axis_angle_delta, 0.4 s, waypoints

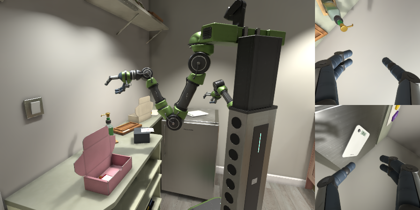R 527 -268 210, 87 -1 -49, 40 61 68, 57, tips 0 -37 145, 12 36 146, -12 37 146. L 411 647 396, 53 64 -55, -26 75 61, 70, tips 0 44 145, 12 -43 147, -12 -43 147. Base. Camera -726 895 540, 87 -44 -23, -45 -89 0

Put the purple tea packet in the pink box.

right position: 0.0 0.0 0.0; rotation: 0.21 0.98 0.00 0.1; gripper: 5.7; thumb: 0.0 0.0 0.0; index: 0.0 0.0 0.0; middle: 0.0 0.0 0.0
left position: -0.1 0.0 0.0; thumb: 0.0 0.0 0.0; index: 0.0 0.0 0.0; middle: 0.0 0.0 0.0
base: 0.4 0.2 -1.1
